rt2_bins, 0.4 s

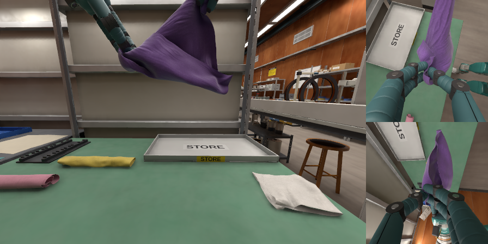R 484 -47 411, 31 51 -80, -95 17 -26, 0, tips 0 -5 146, 12 1 147, -12 4 148. L 482 106 317, 15 -50 -85, -97 -23 -4, 0, tips 0 9 147, 12 -6 148, -12 -7 148. Base. Head 0 12. Camera 201 0 235, 98 0 -20, 0 -100 0

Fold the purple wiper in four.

0 128 128 128 128 128 128 255 128 128 128 128 128 128 128 128 128 128 128 128 128 128 128 198 128 146 130 128 112 129 128 113 129 128 128 128 128 128
